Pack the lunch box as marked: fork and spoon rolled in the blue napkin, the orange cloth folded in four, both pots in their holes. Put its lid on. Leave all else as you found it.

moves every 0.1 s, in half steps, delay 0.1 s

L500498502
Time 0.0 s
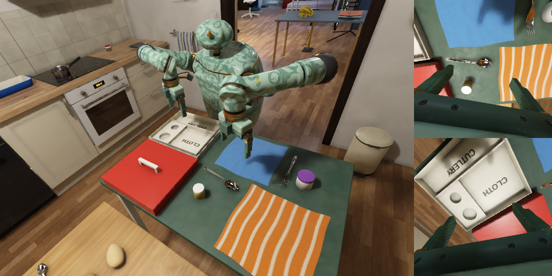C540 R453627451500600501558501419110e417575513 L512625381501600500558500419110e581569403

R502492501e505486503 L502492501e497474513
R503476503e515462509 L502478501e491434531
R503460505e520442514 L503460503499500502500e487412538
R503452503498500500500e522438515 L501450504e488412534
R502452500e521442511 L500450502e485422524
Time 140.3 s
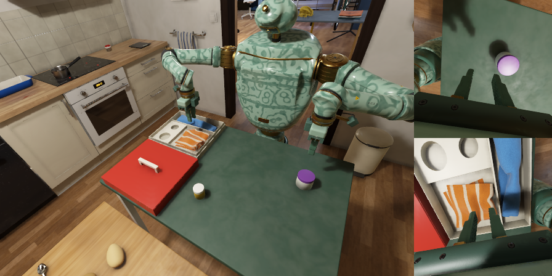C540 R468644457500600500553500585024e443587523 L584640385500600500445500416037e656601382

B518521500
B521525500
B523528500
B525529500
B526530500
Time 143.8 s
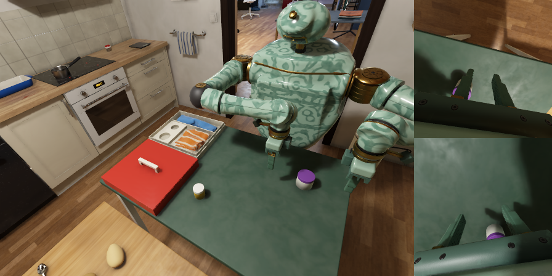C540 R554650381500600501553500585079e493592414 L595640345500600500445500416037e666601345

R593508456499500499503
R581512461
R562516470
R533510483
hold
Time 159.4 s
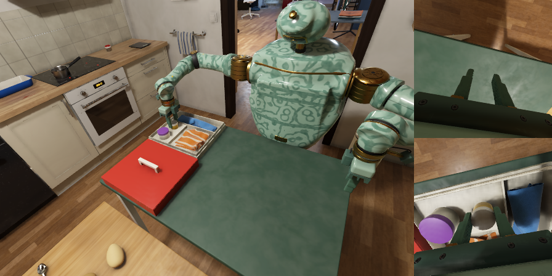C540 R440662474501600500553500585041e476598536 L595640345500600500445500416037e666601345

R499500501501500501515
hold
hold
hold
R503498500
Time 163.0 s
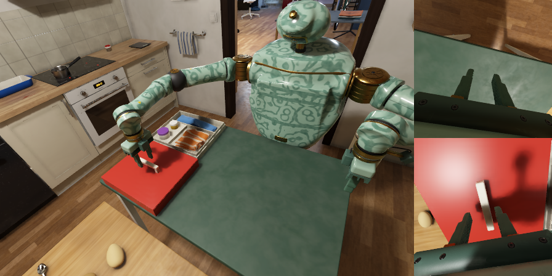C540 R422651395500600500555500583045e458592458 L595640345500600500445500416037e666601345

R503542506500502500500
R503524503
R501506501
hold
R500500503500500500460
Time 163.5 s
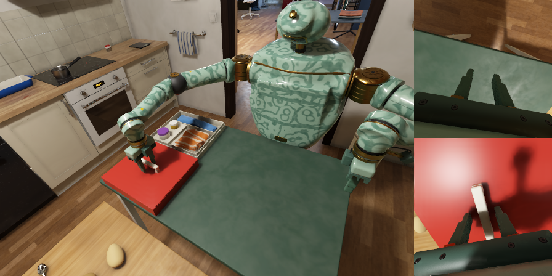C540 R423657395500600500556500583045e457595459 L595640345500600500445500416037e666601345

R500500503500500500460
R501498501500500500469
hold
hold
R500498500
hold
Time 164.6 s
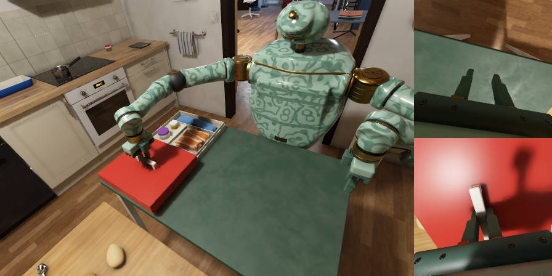C540 R422645395500600500556500583016e457589459 L595640345500600500445500416037e666601345

R522424536
R538456568499498501500
R547482590
R551492594
R552498593501498499500
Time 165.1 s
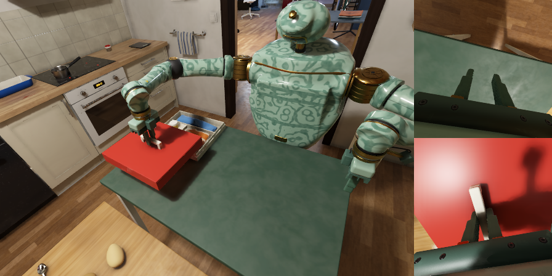C540 R432635413499600499555501583016e454585482 L595640346500600500445500416037e666601345

R552498593
R554498594
R552498596
R551498594501498499500
R552500593
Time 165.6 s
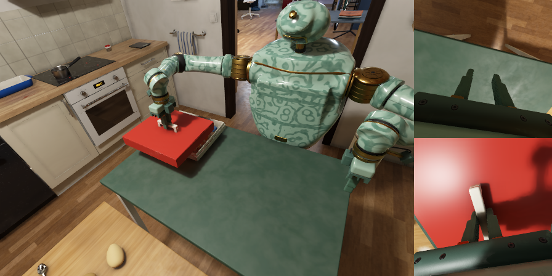C540 R446635438499600499554501584016e459590509 L595640345500600500445500416037e666601345

R552500593
R551500592
R543510577e546532571
R533524560e540530553
R518538532e527522532
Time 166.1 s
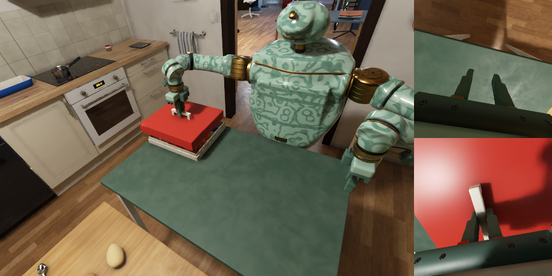C540 R458638459500600499553501585016e470598530 L595640345500600500445500416037e666601345

R507542510500498500500
R501528501
hold
hold
hold
R500498500
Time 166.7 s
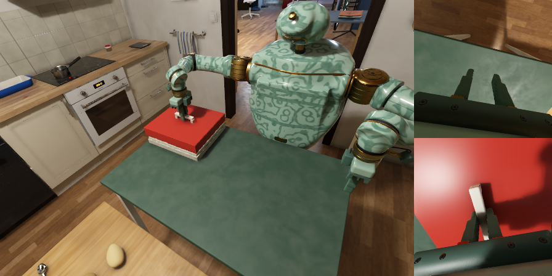C540 R459644461500600499553501585016e472599532 L595640345500600500445500416037e666601344

R500502500
R500506500
R501508501
R500510500
R500510500
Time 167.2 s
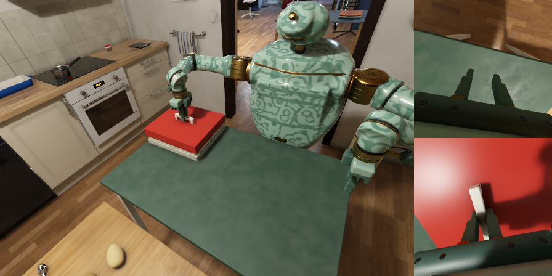C540 R458646461500600499553501585016e472599532 L595640345500600500445500416037e666601345

R499508501501500501500
R499508501
R499510501
R500510503
R499508501
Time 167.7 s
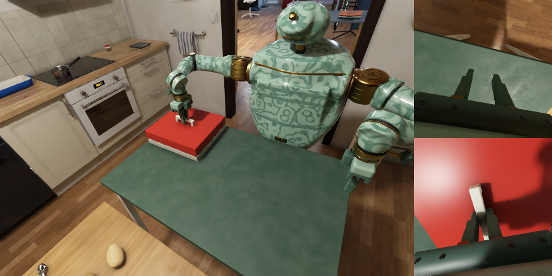C540 R459649461501600500553500585016e472599532 L595640345500600500445500416037e666601345

R499508501
R499510501
R500498500500500500500
R500498500501500501500
hold
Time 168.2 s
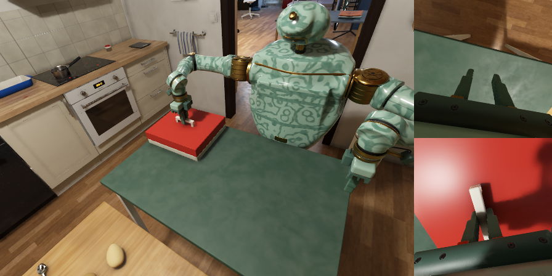C540 R458650460501600500553500585016e472599532 L595640345500600500445500416037e666601345

hold
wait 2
R501500501500500503528
hold
hold
R499498501
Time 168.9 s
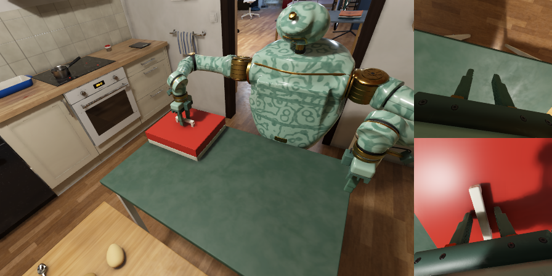C540 R459650461500600500553500585044e472599532 L595640345500600500445500416037e666601345

R499492501
R501470501
R504444502
R508426509
R515416519
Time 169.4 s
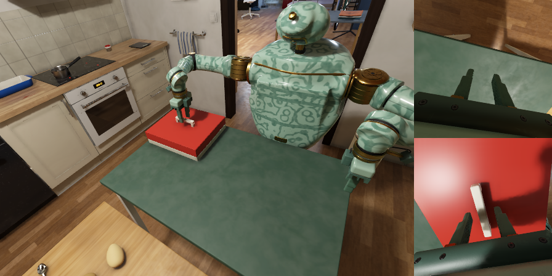C540 R459641461499600500553501585044e472598532 L595640345500600500445500416037e666601345

R525418534
R531426542
R528438540
R520454531
R512476516
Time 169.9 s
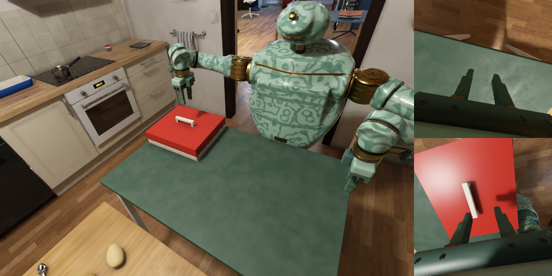C540 R465622470499600499553501585044e475596536 L595640345500600500445500416037e666601345

hold
hold
hold
hold
hold
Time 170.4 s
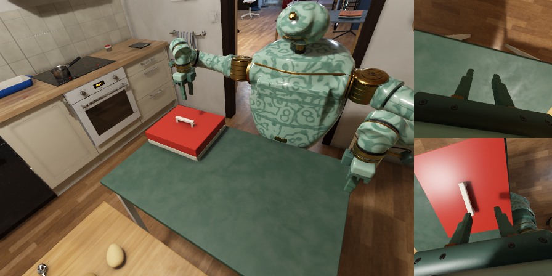C540 R466620471499600500553500585044e475596536 L595640345500600500445500416037e666601345

hold
hold
hold
hold
hold
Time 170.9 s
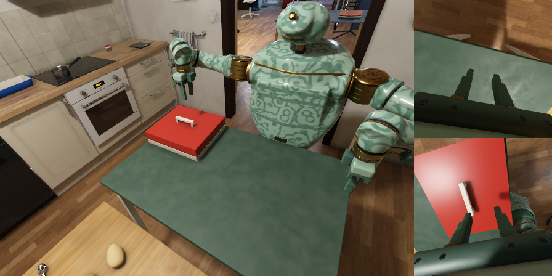C540 R466620471500600500553500585044e475596536 L595640345500600500445500416037e666601345

hold
hold
hold
hold
hold
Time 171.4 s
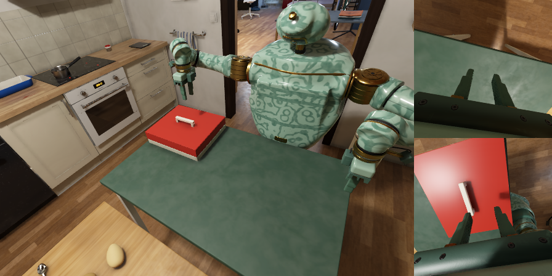C540 R466620471500600500553500585044e475596536 L595640345500600500445500416037e666601345

done
